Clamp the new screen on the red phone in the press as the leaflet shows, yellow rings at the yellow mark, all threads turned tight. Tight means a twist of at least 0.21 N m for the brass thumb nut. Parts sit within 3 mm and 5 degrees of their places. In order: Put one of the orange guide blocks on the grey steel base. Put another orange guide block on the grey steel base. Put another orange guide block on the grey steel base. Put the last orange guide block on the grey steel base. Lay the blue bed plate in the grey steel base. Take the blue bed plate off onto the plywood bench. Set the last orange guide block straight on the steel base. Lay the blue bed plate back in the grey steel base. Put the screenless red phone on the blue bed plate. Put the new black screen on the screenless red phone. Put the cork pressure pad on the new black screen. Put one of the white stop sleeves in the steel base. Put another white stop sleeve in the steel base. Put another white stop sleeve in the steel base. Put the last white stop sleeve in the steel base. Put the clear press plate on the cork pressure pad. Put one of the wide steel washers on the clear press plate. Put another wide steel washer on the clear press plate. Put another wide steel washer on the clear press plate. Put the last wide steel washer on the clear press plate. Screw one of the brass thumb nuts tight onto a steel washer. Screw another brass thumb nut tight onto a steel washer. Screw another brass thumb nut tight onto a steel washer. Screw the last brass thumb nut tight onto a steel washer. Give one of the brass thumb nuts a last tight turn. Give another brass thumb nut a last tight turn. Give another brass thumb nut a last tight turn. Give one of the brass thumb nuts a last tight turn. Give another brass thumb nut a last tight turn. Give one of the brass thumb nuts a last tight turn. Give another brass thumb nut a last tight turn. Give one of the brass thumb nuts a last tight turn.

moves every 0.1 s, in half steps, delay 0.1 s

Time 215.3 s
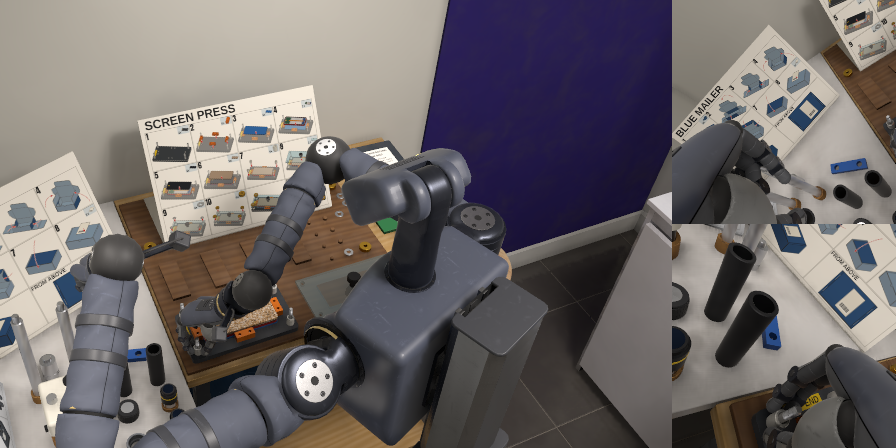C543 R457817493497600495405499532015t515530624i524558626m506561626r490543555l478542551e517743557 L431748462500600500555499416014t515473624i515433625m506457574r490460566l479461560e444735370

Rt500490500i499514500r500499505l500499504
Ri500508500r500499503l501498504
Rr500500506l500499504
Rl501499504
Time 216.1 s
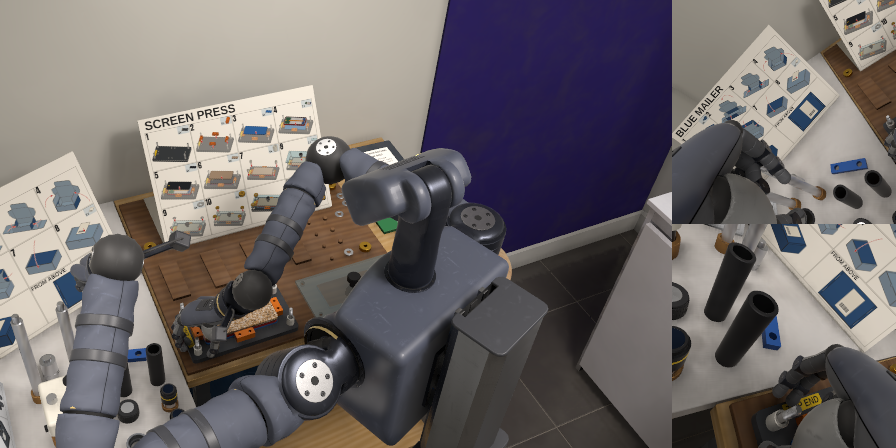C543 R457817493497600495405499532040t515519624i524574626m506574626r490540566l478539559e517743557 L431748462501600500555499416014t515473624i515433625m506457574r490460566l479461560e444735370

hold
R500490500500498500500
R500476500500496500500
R505456503500486500500
R514438507500472500500
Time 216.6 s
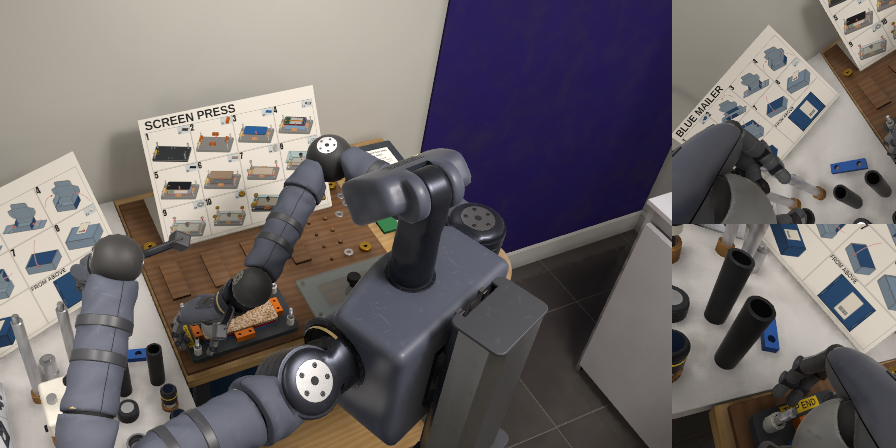C543 R457813493497600495404499529040t515519624i524574626m506574626r490540566l478539559e518740558 L431748462501600500555499416014t515473624i515433625m506457574r490460566l479461560e444735370

R533436522500460500500
R558446539501452498500e579446569
R576464551501446498500e599452576
R586484555501444498500e610466573
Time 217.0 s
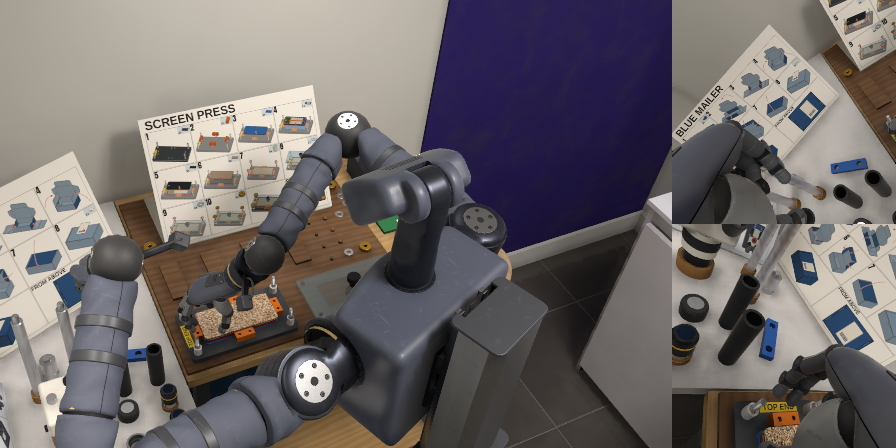C543 R466801499499600496400499499040t515519624i524574626m506574626r490540566l478539559e534729571 L431748462501600500555499416014t515473624i515433625m506457574r490460566l479461560e444734370

R589498557501446498500e615476565
R591504558501446498500e615474551
R588506556501448498500e606468532
R579506551501452498500
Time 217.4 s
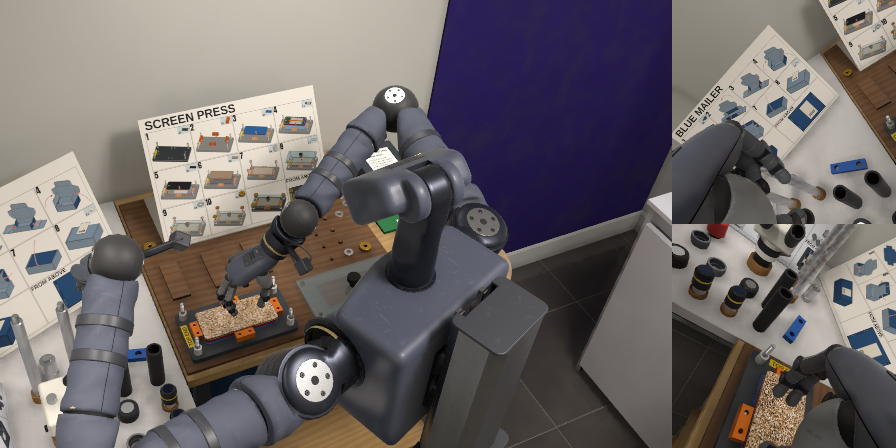C543 R485800512501600497409499459040t515519624i524574626m506574626r490540566l478539559e558723582 L431748462501600500555499416014t515473624i515433625m506457574r490460566l479461560e444735370

R571504548501454498500
R570504547501456498500e593522523
R570504547500456500500e600564526
R579508551501454498500e603572519
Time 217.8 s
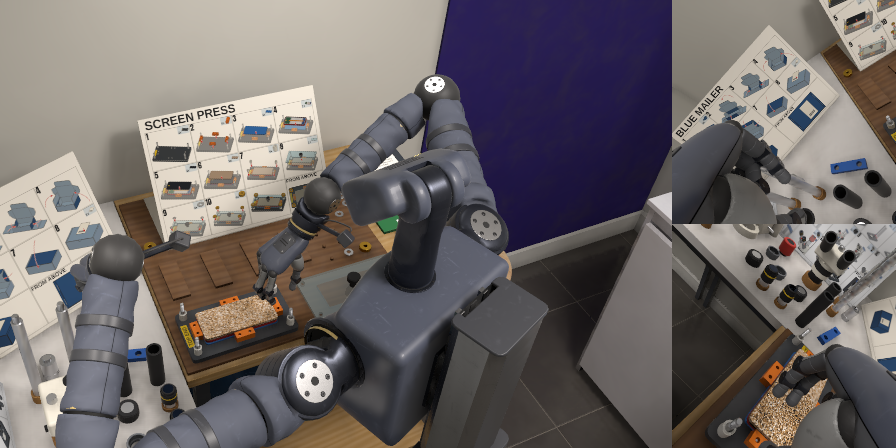C543 R500801522501600498427500432040t515519624i524574626m506574626r490540566l478539559e578727587 L431748462501600500555499416014t515473624i515433625m506457574r490460566l479461560e444734370

R586508555501450498500e599554506
R589506557501446498500e593538497
R589504557500444500500e583526491
R584504554500446500500
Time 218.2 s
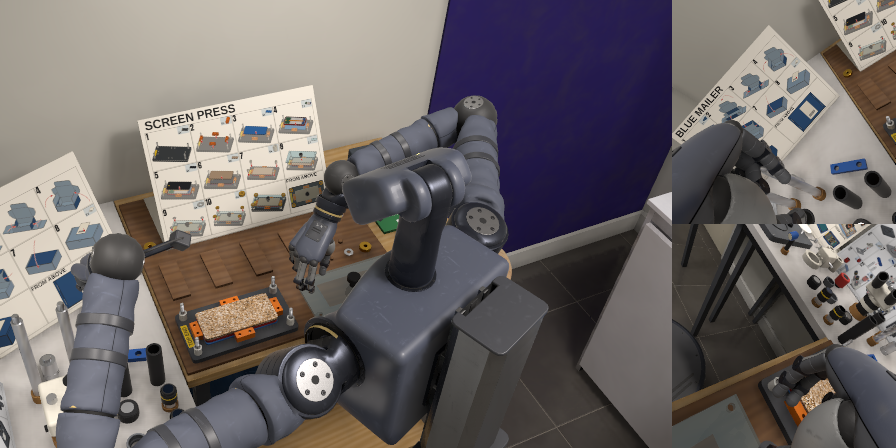C543 R518802533500600500457500410040t515519624i524574626m506574626r490540566l478539559e599737587 L431748462501600500555499416014t515473624i515433625m506457574r490460566l479461560e444734370

R578506550501452498500
R561506541502462497500
R545504530502472497500
R528502519501482498500
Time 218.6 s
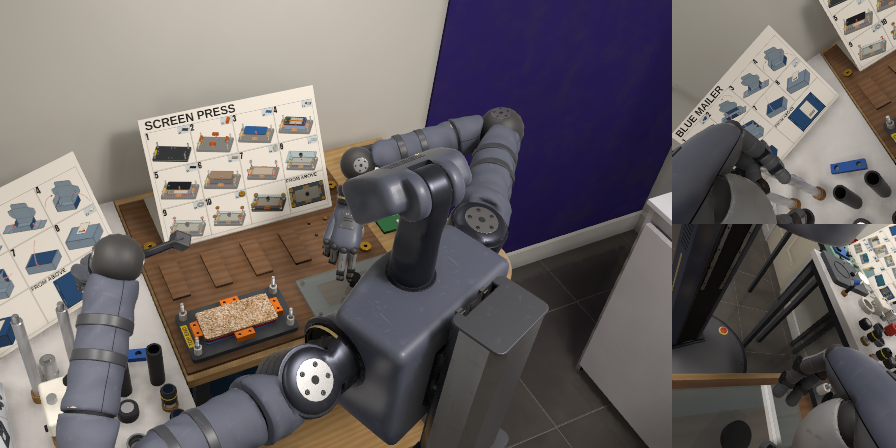C543 R533803543499600500488500401040t515519624i524574626m506574626r490540566l478539559e608739584 L431748462500600500555499416014t515473624i515433625m506457574r490460566l479461560e444734370

R513502509
hold
hold
hold
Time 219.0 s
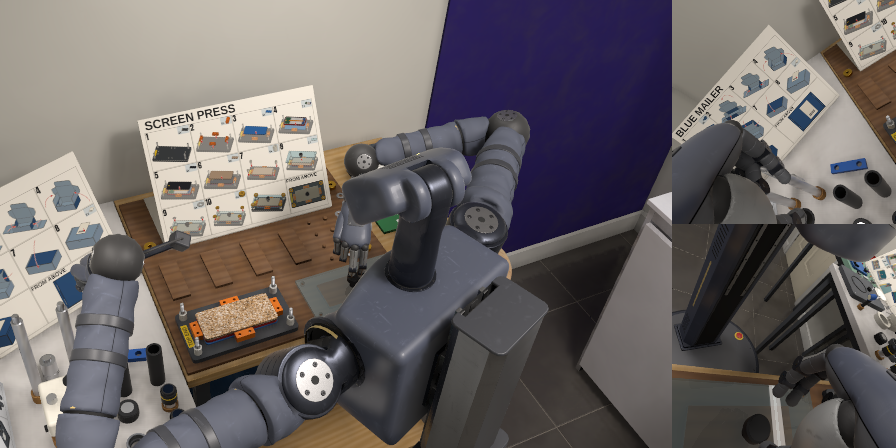C543 R536803545499600500493500400040t515519624i524574626m506574626r490540566l478539559e609739584 L431748462500600500555499416014t515473624i515433625m506457574r490460566l479461560e444734370

R499526502499500497500
R499550502
R499548502e488508504
R500532500
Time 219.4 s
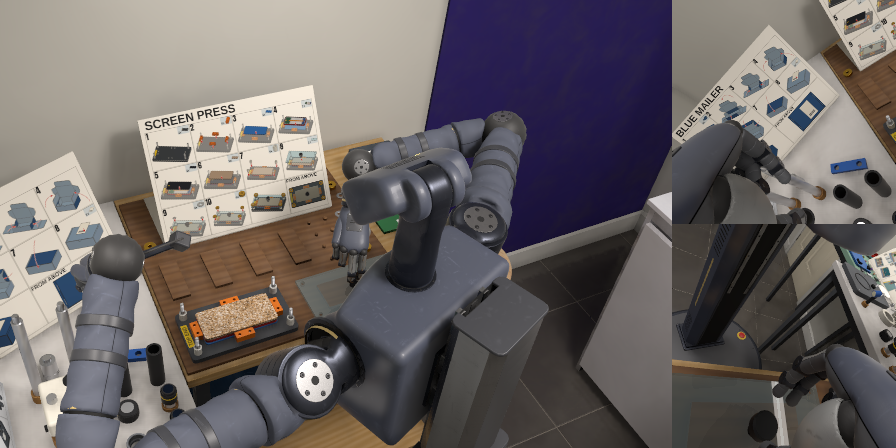C543 R536810545501600500493500400040t515519624i524574626m506574626r490540566l478539559e607741585 L431748462500600500555499416014t515473624i515433625m506457574r490460566l479461560e444734370

R500520500
R500514500
hold
R500502500
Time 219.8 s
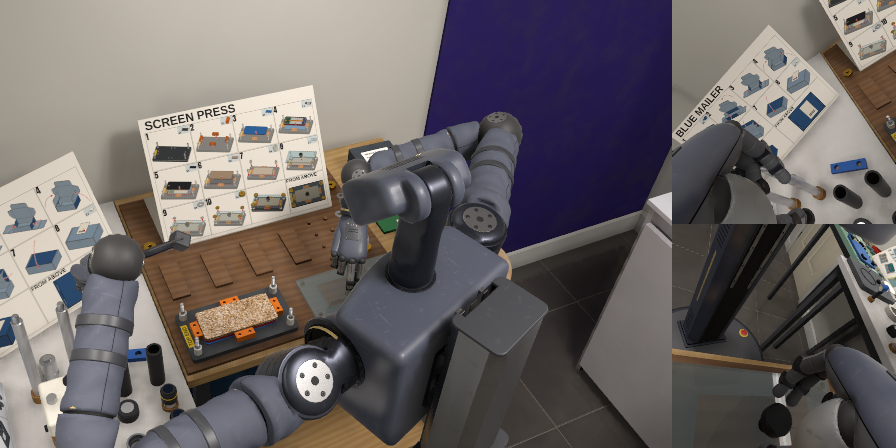C543 R536814545501600500493500400040t515519624i524574626m506574626r490540566l478539559e606742585 L431748462500600500555499416014t515473624i515433625m506457574r490460566l479461560e444735370

hold
hold
Rt500505500i500494500m501494500
hold
Rt500505500i500494500
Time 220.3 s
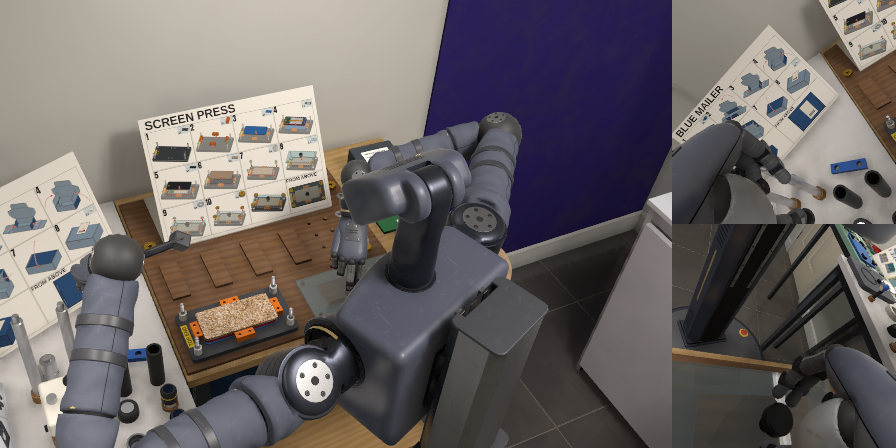C543 R536814545501600500493500400033t515522624i524570626m507570626r490540566l478539559e606742585 L431748462500600500555499416014t515473624i515433625m506457574r490460566l479461560e444735370

Rt500504500i500494500m500494500
Rt500504500i500494500m500494500
Rt500504500i500494500m500494500
Rt500501499i500498499m500498499
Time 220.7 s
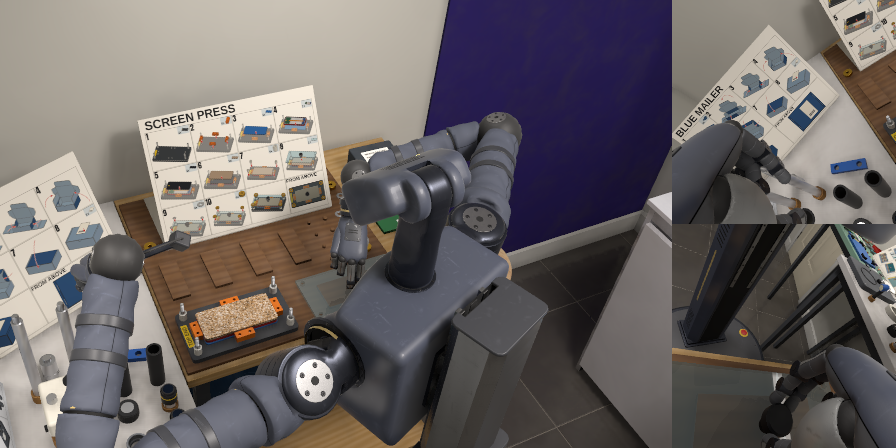C543 R536814545501600500493500400025t515525625i524564626m507565626r490540566l478539559e606742585 L431748462500600500555499416014t515473624i515433625m506457574r490460566l479461560e444735370

Rt501514496i499493497m499494497r500501498l500500499
Rt502527491i498487495m499488494r500500497l501500497
Rt504535486i497483494m499484492
R500490500r500500497
R501476498i497483494m499484493r500500497l501501497
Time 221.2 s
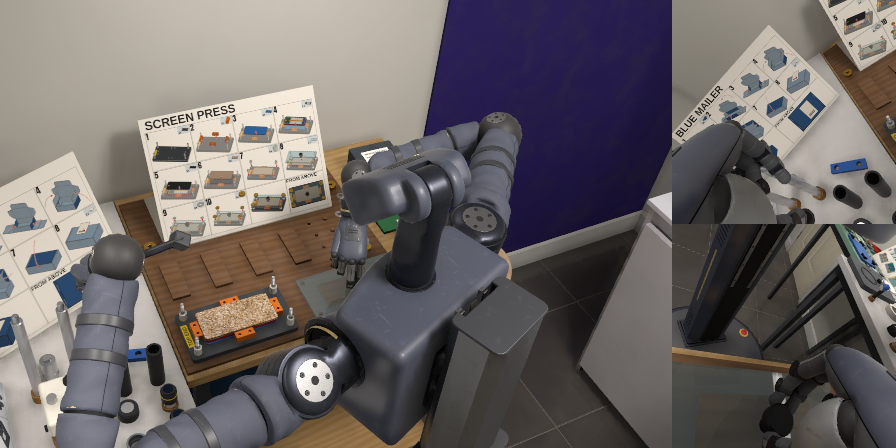C543 R536813545501600500493500400021t515528624i524564625m506564625r491540563l479539557e606742585 L431748462501600500555499416014t515473624i515433625m506457574r490460566l479461560e444735370

R493458496i497482494
R482440491m499483493r500500497
R462438482t503532487r499500497l500500498
R436450469e428468514
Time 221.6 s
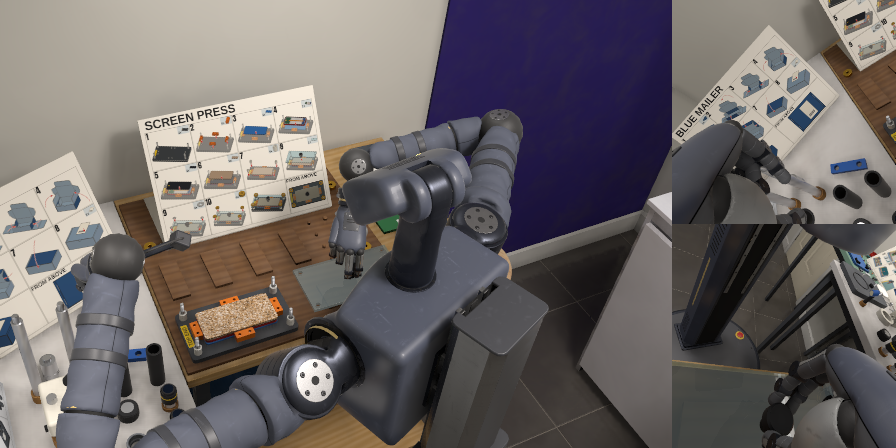C543 R532803543501600500493500400021t515528624i525563625m505564625r491540560l479540554e604739586 L432747462500600500555499416014t515473624i515433625m506457574r490460566l479461560e444735370

R416466460m500483492r500501498l500500498
R408480458
R407492455500500500500
R410496454r499501499l500501499
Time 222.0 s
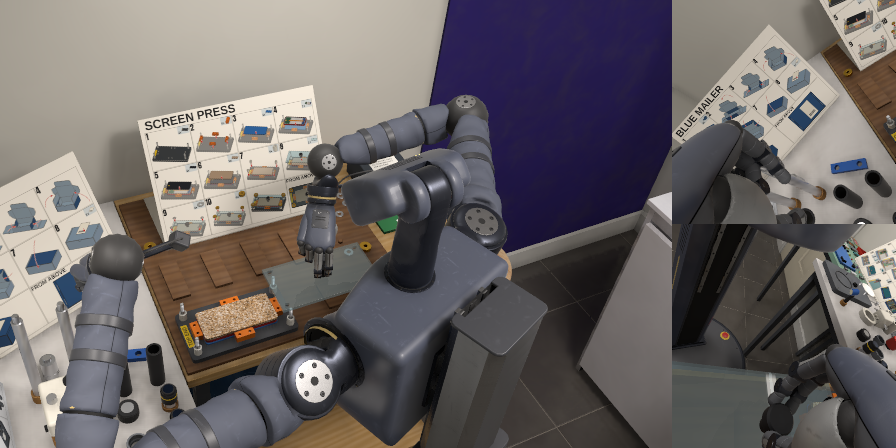C543 R513798534502600500494500400021t515528624i525563625m506564625r491541558l479540552e581734588 L431748462500600500555499416014t515473624i515433625m506457574r490460566l479461560e444735370

R409496453e394490489
R407494455e399488483
R406494457r500501499l500501499e399498475
R407496455e406500471
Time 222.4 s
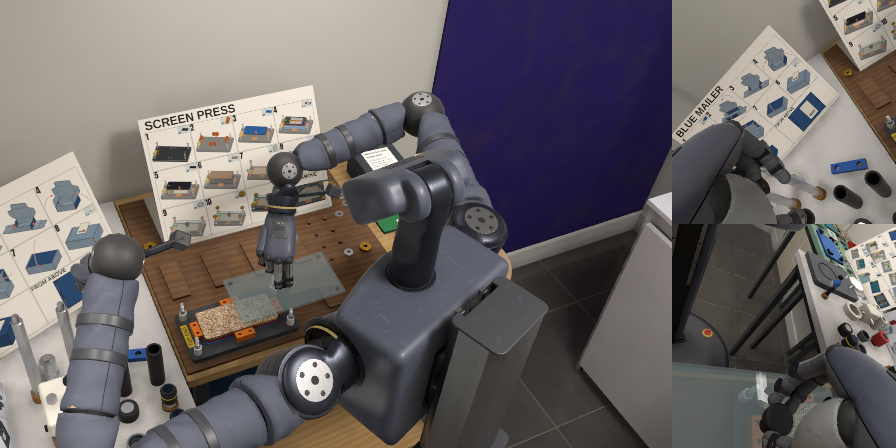C543 R493797524502600500494500400021t515528624i525563625m506564625r490542557l478541551e558733585 L431748462500600500555499416014t515473624i515433625m506457574r490460566l479461560e444734370

R414498459e416500468
R427500465e426506467
R443504474e446508473
R463510483e465508481
